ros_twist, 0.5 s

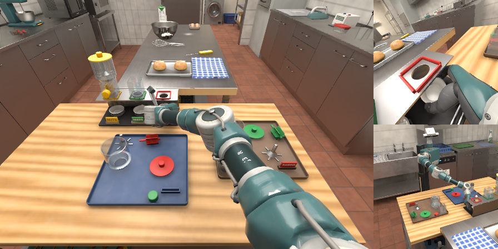R 817 -320 42, 80 -5 -60, -10 -99 -6, 68, tips 15 3 124, 23 88 125, 6 84 125, -10 43 56, -22 41 51. Base. Head -30 41. Camera 128 -46 577, 65 -38 -66, -50 -86 0

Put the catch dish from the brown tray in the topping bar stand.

twist: {linear: {x: -0.002, y: 0.001, z: 0.000}, angular: {x: 0.00, y: 0.00, z: 0.00}}
gripper: {position: 0.075}
thumb: {thumb_x: 0.000, thumb_y: -0.019, thumb_z: 0.000}
index: {index_x: 0.000, index_y: 0.013, index_z: 0.000}
middle: {middle_x: 0.000, middle_y: 0.013, middle_z: 0.000}
ring: {ring_x: 0.000, ring_y: 0.000, ring_z: 0.000}
little: {little_x: 0.000, little_y: 0.000, little_z: 0.000}
cmd_vel: {linear: {x: 0.000, y: 0.000}, angular: {z: 0.000}}
head: {pan: 0.00, tilt: 0.00}
